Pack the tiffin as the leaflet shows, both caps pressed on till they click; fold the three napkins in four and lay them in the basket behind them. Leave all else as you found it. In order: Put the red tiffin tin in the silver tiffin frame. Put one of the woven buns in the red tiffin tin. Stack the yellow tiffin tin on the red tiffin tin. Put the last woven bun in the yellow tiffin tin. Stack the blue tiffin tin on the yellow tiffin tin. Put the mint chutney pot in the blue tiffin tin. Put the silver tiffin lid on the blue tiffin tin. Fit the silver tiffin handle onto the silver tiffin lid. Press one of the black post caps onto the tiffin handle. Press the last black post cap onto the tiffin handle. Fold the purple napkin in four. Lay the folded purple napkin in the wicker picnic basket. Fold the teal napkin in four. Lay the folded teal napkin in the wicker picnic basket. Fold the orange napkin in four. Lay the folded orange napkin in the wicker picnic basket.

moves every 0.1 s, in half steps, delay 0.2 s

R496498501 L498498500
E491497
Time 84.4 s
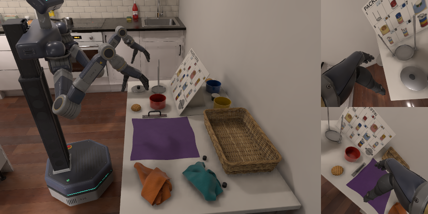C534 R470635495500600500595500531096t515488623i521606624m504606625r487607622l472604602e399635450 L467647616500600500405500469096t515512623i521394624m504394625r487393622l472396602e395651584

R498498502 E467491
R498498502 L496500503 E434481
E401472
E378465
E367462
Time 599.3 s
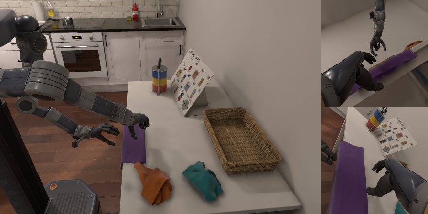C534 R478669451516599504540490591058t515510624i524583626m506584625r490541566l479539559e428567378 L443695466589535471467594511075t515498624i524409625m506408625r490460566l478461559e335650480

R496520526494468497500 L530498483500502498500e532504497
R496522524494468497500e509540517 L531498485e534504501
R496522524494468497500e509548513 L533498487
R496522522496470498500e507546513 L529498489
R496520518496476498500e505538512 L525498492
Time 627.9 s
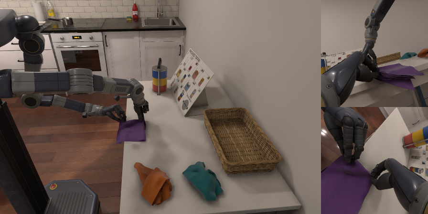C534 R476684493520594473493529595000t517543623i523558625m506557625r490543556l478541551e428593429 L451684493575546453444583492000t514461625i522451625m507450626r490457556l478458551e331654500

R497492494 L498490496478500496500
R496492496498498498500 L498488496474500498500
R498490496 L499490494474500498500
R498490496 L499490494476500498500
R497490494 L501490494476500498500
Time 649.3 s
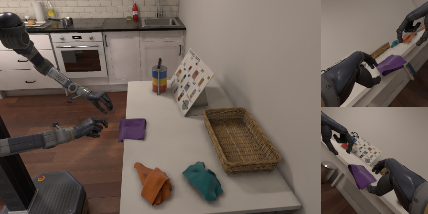C534 R430674458558571540558429541046t515516624i524578625m507578625r490541566l478539560e344631366 L428675504562572470434569528032t515477624i524430625m506430625r490460566l478461559e318640572

L496496498
L498498500
hold
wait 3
L500500502
hold
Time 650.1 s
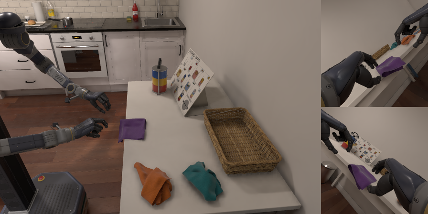C534 R430674458558571540558430541046t515516624i524578625m507578625r490541566l478539560e344631366 L426674503564571470436571530032t515477624i524430625m506430625r490460566l478461559e318638575

hold
hold
R498506500e500508500 L498506500e502506500
R498520500e500522500 L498520500e502520500
R498536502e502536500 L498536500e504534502
R498546502e504542502 L498546500e506540503
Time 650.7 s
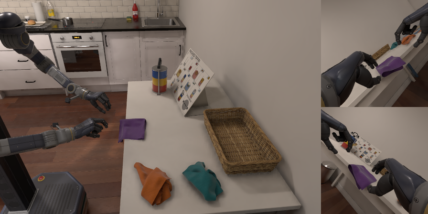C534 R430675458558571540558430541046t515516624i524578625m507578625r490541566l478539560e344631366 L426675503564571470436571530032t515477624i524430625m506430625r490460566l478461559e319638575

R498550500e504542502 L498550500e508540503
R498544500e504540500 L498544500e506540503
R498540500e502542500 L498540500e502542500
R498534500e498542500 L498534500e496544498
R498520500e494534499 L498520500e490538495
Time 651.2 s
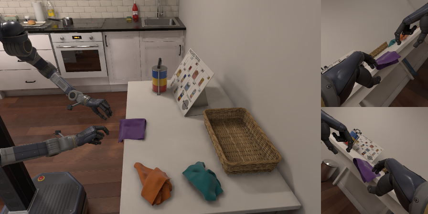C534 R430687458558571540558429541046t515516624i524578625m507578625r490541566l478539560e345642366 L426687503564571470436571530032t515477624i524430625m506430625r490460566l478461559e320648576

Le492518495
hold
hold
R498500500 L498500500
Rt500499500 Li500499500m500499500
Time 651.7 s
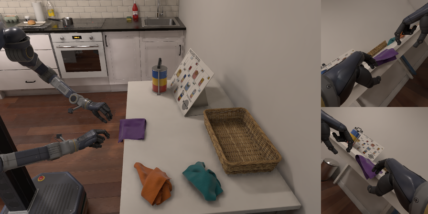C534 R430692458558571540558429541046t515516624i524578625m507578625r490541566l478539560e344648366 L426692503564571470436571530032t515477624i524430625m506430625r490460566l478461559e319655575

R500500500502500498500i500501500m500501500 L500498500500500498500
R502500502 L502498498t500502500i500499500m500499500
R506502503502500496500t500497500i500503500m500503500 L506500497498500496500i500498500m500498500
R510504505505500492500t500499500i500501500m500501500 L510502495497500494500i500499500m500499500
R513506507507500489500t500495500i500505500m500504500 L514502495497500492500t500503500i500497500m500497500
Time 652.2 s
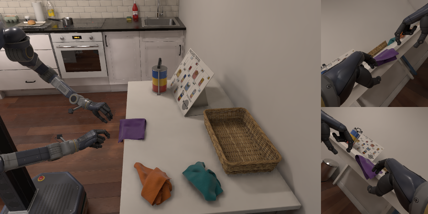C534 R430692458559570541557428540048t515516624i524578625m507579625r490541566l478539560e345648366 L427692503565570470436571530034t515478624i524429625m507429625r490460566l478461559e319655575

R515508509509500487500t500499500i500501500m499500500 L517500493497500492500t500501500i500499500m500499500
R515508509509500487500t500494500i500506500m500506500 L517500493495500490500t500504500i500496500m500496500
R515508509509500487500t501499500i499500500m500501500 L517500493495500490500t500501500i500499500m500499500
R515508509509502487500t501493500i500507500m500507500 L519500494495500490500t500505500i500495500m500495500
R515506509509502487500t500498500i500499500m500501500 L519500492495500490500t500501500i500499500m500499500
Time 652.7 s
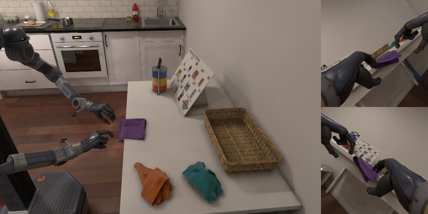C534 R435694461566560546549420534058t514511624i524584625m506583625r490541566l478539560e352649369 L431692501570563467443577527041t515481624i524425625m507425625r490460566l478461559e327653576

R517508510509500487500t500492500i500507500m500508500 L519500492495500490500t500506500i500495500m500495500
R517508510509500487500t500498500i500501500m500501500 L519500494495500490500t500501500i499500500m499500500
R517506510509500487500t500492500i500509500m500508500 L519500494497500490500t500506500i500495500m500495500
R515506509509500487500t500497500i500502500m500501500 L517500491497500490500t500501500i500499500m500499500
R517506510509500487500t500493500i500507500m500507500 L517500491495500490500t500505500i500495500m500495500
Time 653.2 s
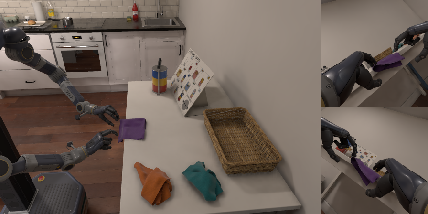C534 R440696464572547550539412527070t515504624i524589625m506589625r490541566l478539560e358652376 L437692499575555464450584524049t515485624i524421625m506421625r490460566l478461559e335654574

R519506512509500489500t500498500i500502500m500502500 L519500494495500490500t500500501i500499500m500499500
R523502516507500491500t500496500i500505500m500505500 L521498492495498490500t500505500i500496500m500496500
R526500520505500494500t500499500i500502500m500502500 L521498490497498492500t500501500i500499500m500499500
R530498521503500494500t500497500i500503500m500504500 L521498488497500494500t500504500i500496500m500496500
R532498521503500494500t500499500m500502500 L523496488497500494500t500501500i500499500m500499500
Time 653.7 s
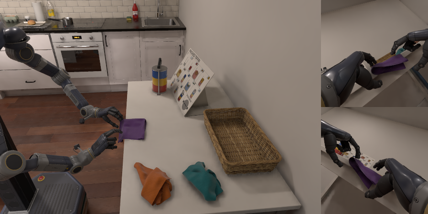C534 R446697467576535554529406520084t515497624i524597626m506596626r490541566l478539560e363656385 L443692497580546462458589520059t515490624i524416625m506416625r490460566l478461559e342656569

R532496521505502494500t500498500i500502500m500502500 L525494490497500494500t500503500i500497500m500497500
R530496521505502494500 L523494490499500494500t500501500i500499500m500499500
R528496521503500494500t500498500i500501500m500502500 L521496490499500494500t500503500i500497500m500497500
R527496516502500496500 L519496490497500494500
R521498512502502498500r500500501 L515496493
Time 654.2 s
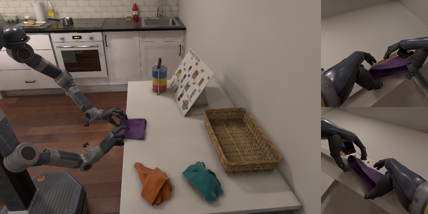C534 R456696473578530555525405517090t515494624i524600626m506599626r490541566l478539560e370657396 L450691494583541461463591518065t515493624i524413625m506413625r490460566l478461559e348656564

R521502508 L510500497498500498500
R520504506 L508502499e512496497
R518506504500498502500
Rr500499505 L504502500
hold
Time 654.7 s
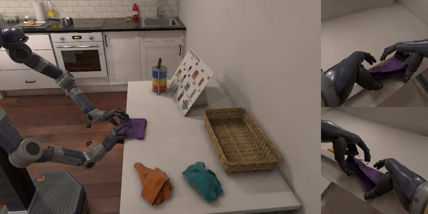C534 R458694476580526554522404515092t515493624i524600626m507600626r490540562l478539560e373657402 L453690492584537460466593516068t515495624i524412625m506411625r490460566l478461559e353656560

Rr500499506
hold
Rr499500506
Rr499500507 L506504503
L508506503
Rr500500508l501500500 L506504503
Rr500500508
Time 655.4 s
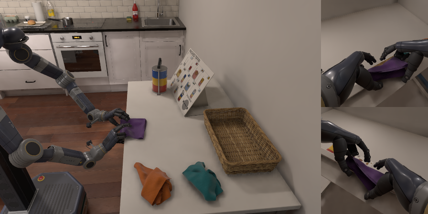C534 R458694476581526553521403515092t515493624i524600626m507600626r490539562l478539560e373657403 L454690492584537460466593516068t515495624i524412625m506411625r490460566l478461559e354656560

Rr500501509
hold
Rr500502509
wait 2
R518506502
Rr500502508
R520506502500494504500
hold
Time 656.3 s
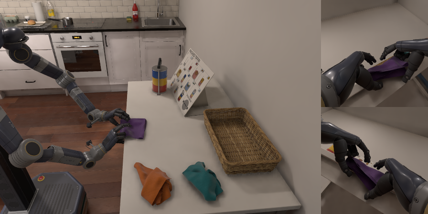C534 R457694476581526553521403515092t515493624i524600626m507600626r490540565l479539560e373658403 L454690492584537460466593516068t515495624i524412625m506411625r490460566l478461559e354656560

R524502500499492506500t500502501r499501503 L502500502
R526498500t500508502i500497501m500497500r499501500l500500499e526480502 L504498502
R524498500499492506500t501514502i499494501m500494500r499501498l500500497e524480498 L504496500502498500500t500499500i500501500m500501500
R516498497499492508500t501520502i499491502m500491500r500501498 L504496500502498502500
R507500495499494508500t500512501i500494501m500494500r500501498l501501498 L502494500t500497500
R499500494497496506500t500511499i500494500m500494500r500501498l501501498 L500492498t501493500i500503500m500503500r500500498l500500499
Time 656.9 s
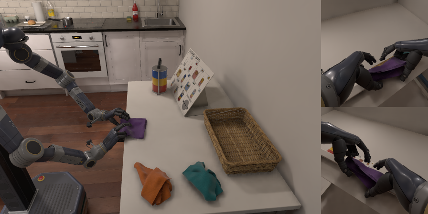C534 R458693476579527555522404516082t515500626i524597626m506597626r490541560l479539558e375656401 L454689493584537461466593516068t515495624i524412625m506412625r490460566l478461559e353656561

R490498495497496506500t500503499i500497499m500497500r500501498l501501498 L498492498502500502500t500498500i500501500m500501500r500500499l501500500
R484496495497496506500t500484497i500507498m500502499r500498505l500499504 L498490500t500493500i500504500m500504500r500500499l501500499
R482492496498498504500t499487498i501503499m500501500r500498508 L496486500502500502500t501488500i500506500m500506499r500500497l501500497
R482488496497498506500i500504499m500498500 L496486500502500504500t500491500i500503500m500504500
R484488499495498508500t500504500i500498500m500494500r500500502l501500500 L498488502502500504500t500491500i500503500m500503500r500500497
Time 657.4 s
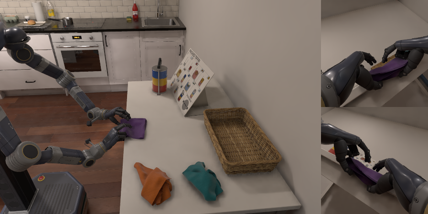C534 R457693476576533555528406519063t515512626i523590626m506590625r490542559l479540556e373655395 L455688493583540462464592517064t515493624i524414625m506414625r490460565l479461559e352656562

R488488497495500506500t500503500i500497500m500497500r500500501l500500501 L500490502502500504500t499502500i500498500m500498501r500500502l500500502
R488488499495500506500t500504500m500497500 L498492502502500504500t498500500i500499500m500499500r500499503l500500502
R488486499495500506500i500497500 L496492502502500502500t498499499i500499500
R490486499495500506500t500503500i500497500m500496500 L496494502502500502500i500502500m500502500r500500502l500500502
R494486499495500508500t500504500i500497500l500500499 L496498502502500502500t500491499i500505499m500505499r500500499l500499500
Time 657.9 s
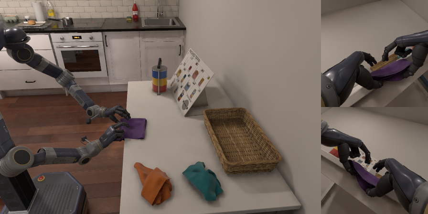C534 R454691475574540554533408522067t515507625i524590626m506587625r490540565l479539560e369654388 L454686493581544462460590518059t516492625i524417626m506417626r490460564l479461558e350655564

R498486500495500508500i500492500m500495500 L496500500502500502500t501486499i499509499m500509499r500500497l500500497
R502486500495498506500t500504500i500497500m500497500 L496500500502500502500t500499500i500501500m500501500r500500501l500500501
R502490502t500503500i500497500m500497500 L498498500r500500502l500500502
R502494502500500502500t500500499i500501500m500499500 Lt499505501l500500502
R500496502t500506499i500496499m500496499r500500499 Lt500502500m500498500
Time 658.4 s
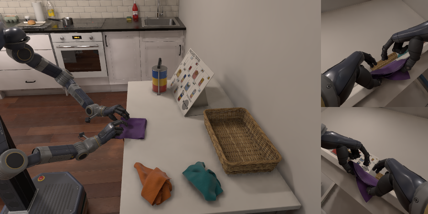C534 R453687475571547553539412527056t515511625i524583626m506581625r490540566l478539559e367653384 L453686493581546463458589520043t516482624i523424625m506424625r490459564l479461557e349655565

Rt499500500i500500499m500499500r500500501 L498498500500500502500
R498498500t500508500i500497500m500496500r500500499l501500499
Rt500499500m500502500r500500501l501500500
Rm500502500
Rl500500501
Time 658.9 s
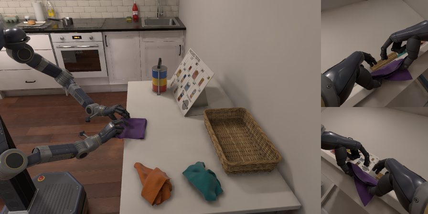C534 R453687475570548553540412527050t515515624i524582625m506578625r490540566l478539559e367652384 L454686493580547463457588520051t515486624i524421625m506420625r490459566l478461559e349655565

hold
L494496499
hold
L494496497
L496498498
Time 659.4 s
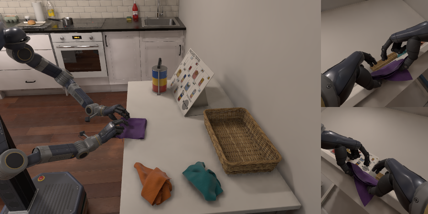C534 R454687475570548553540412527050t515514624i524580626m506580625r490540566l479539560e367652384 L453685493580547463457588520051t515486624i524421625m506420625r490459566l478461559e348656566

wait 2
L498498500
Lt500499500m500501500
hold
L496500500t500498500i500501500
L494500501502502500500t500492500i500504500m500503500r500500499
L494502501502502502500t500496500m500504500r500501500
L494502501502500504500t500495500m500503500
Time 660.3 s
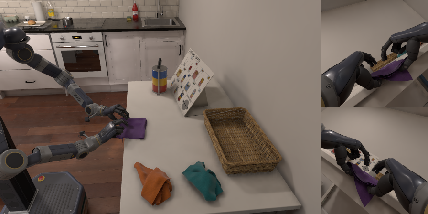C534 R453687475570548553540412527051t515514624i524580626m506580625r490540566l479539560e367652384 L453685493580547463457588520050t515486624i524421625m506421625r490459566l478461559e348656566

L494502501t499500500
L494502503502500502500t500498500i500501500m500501500
L494504503t500493499i500504499m500504499r500499498l501500499
L494502503502500504500t500496500i500505500m500505500r499500500l501500500e501494506
L494502501
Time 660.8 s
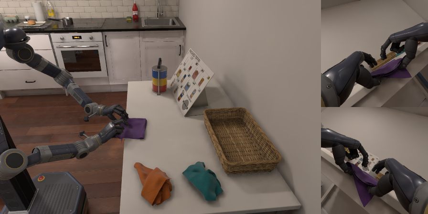C534 R453687475570548553540412527051t515514624i524580626m506580625r490540566l479539560e367652384 L451686493579550463455587522041t515480624i524425625m506425625r490460566l478461559e347656567

L494502501502502502500t500499501i500503501m500504501r500500501l500500501
L494502501t500501500i500499500m500499500
Lt500494499i500503499m500503499r500500499l500500499
L496500500500500502500t500499500i500501500m500501500r499500500l500501500
Lt500493499i500505499m500505499r500500499l500500499
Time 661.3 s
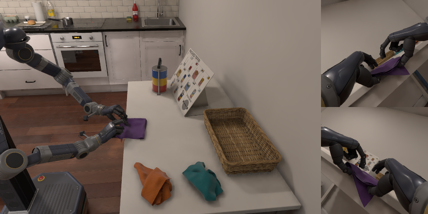C534 R453687475570548553540412527051t515514624i524580626m506580625r490540566l479539560e367652384 L450687494577552463453585523031t515476624i524430626m506430625r490460566l479461560e346655568

Lt500498501i500503501m500504501r500500501l500500501
L498498500t500497500i500504500m500504500
Lt500498501i500503501m500504501
Lt500497500i500505500m500505500
Lt500496500i500505500m500505500
